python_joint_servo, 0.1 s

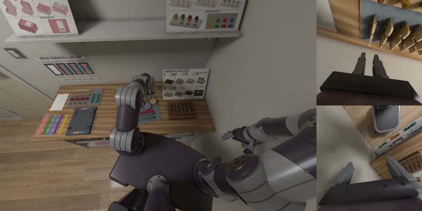R joints 31 -2 30 126 0 26 -31, 277 -318 308, 0 0 -100, 0 100 0, 94. L joints 12 56 50 35 -80 14 96, 640 368 127, 52 35 -78, -55 84 1, 24. Torso joints 853. Base. Head 21 59. Camera 7 25 913, 48 18 -86, 36 -93 0
right.servo_j([0.544, -0.036, 0.525, 2.192, 0.002, 0.460, -0.546])
right.gripper.move(0.094)
left.servo_j([0.213, 0.971, 0.872, 0.614, -1.404, 0.242, 1.684])
left.gripper.move(0.024)
torso.move(0.853)
base.move(0.000, 0.000, 0.000)
head.move(0.367, 1.031)

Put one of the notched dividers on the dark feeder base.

right.servo_j([0.545, -0.036, 0.525, 2.192, 0.000, 0.460, -0.544])
left.servo_j([0.217, 1.051, 0.901, 0.491, -1.441, 0.240, 1.723])
